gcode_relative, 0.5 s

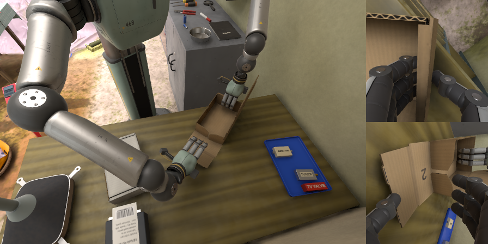R 580 -128 72, -19 81 -56, -12 54 83, 72, tips 0 -47 145, 23 43 147, 0 43 147, -23 43 147. L 501 208 26, 3 -15 -99, -23 96 -16, 4, tips 0 13 143, 23 -8 145, 0 -8 145, -23 -8 145. Base. Camera 732 -359 674, -40 40 -82, 69 73 2

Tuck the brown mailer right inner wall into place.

T1 G91 G1 X6.5 Y-22.3 Z-11.9 A0.4 B-0.2 C0.5 S68.8
T1 M100 (thumb) 0.0 -8.2 -0.2
T2 G91 G1 X-3.9 Y11.6 Z0.1 A-19.4 B-4.5 C1.5 S0.0
T2 M100 (thumb) 0.0 0.5 0.9
T2 M100 (index) 0.0 2.1 -0.5
T2 M100 (middle) 0.0 1.4 -1.1
T2 M100 (ring) 0.0 1.7 -1.9
